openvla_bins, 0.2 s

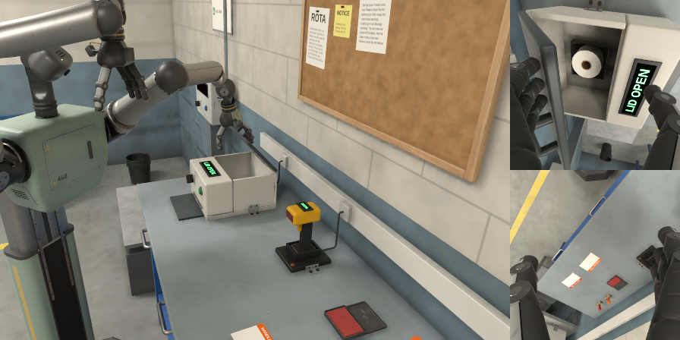R -353 -186 1033, -1 92 39, 41 -36 84, 126, tips 0 -75 145, 23 74 147, 0 74 147, -23 74 147. L -83 -114 1626, 12 84 53, -92 30 -26, 112, tips 0 66 145, 23 -65 147, 0 -64 146, -23 -64 147. Camera 858, 1 -92 -40

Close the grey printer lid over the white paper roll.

128 128 128 128 128 128 255 128 128 128 128 128 128 128 128 128 128 128 128 103 153 129 122 121 145 227 128 128 128 128 128 128 128 128 128 128 128 128
